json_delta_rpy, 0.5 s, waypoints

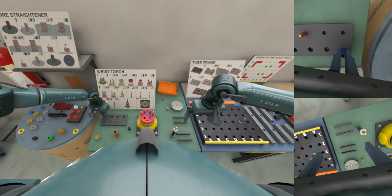R 342 -242 221, 1 0 -100, 1 100 0, 104. L 477 299 42, 1 -1 -100, 25 97 -1, 11. Base. Head 0 49. Camera 108 0 639, 66 0 -75, 0 -100 0

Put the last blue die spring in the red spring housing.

{"right": {"position": {"x": -0.1, "y": 0.0, "z": 0.1}}, "left": {"position": {"x": -40.9, "y": -147.1, "z": 116.1}, "rotation": {"roll": 0.2, "pitch": 0.3, "yaw": 14.4}, "grip": 0.00}, "head": {"pan": -0.1, "tilt": -0.1}}
